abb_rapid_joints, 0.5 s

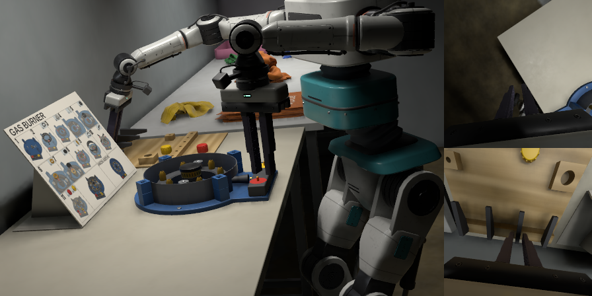R joints 92 52 -107 56 -95 60 -142, 630 -530 67, 31 -20 -93, 50 86 -1, 23. L joints 110 69 -103 96 -82 95 -116, 451 408 178, 0 0 -100, 61 -79 0, 21. Torso joints 344. Base. Camera 867 1586 587, -26 -92 -28, -94 31 -14
T_ROB_R: MoveAbsJ [91.5,52.4,-106.6,56.5,-94.7,60.4,-141.9], vmax, fine, tool0;
T_ROB_R: g_MoveTo 23.2;
T_ROB_L: MoveAbsJ [110.0,68.7,-103.2,95.6,-82.4,94.9,-116.2], vmax, fine, tool0;
T_ROB_L: g_MoveTo 20.6;
Set_torso [344.2];
Set_base [0.0,0.0,0.0];

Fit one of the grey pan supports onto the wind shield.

T_ROB_R: MoveAbsJ [89.7,51.9,-106.7,55.9,-94.8,58.7,-141.5], vmax, fine, tool0;
T_ROB_R: g_MoveTo 0.2;
Set_base [0.0,-0.1,0.0];
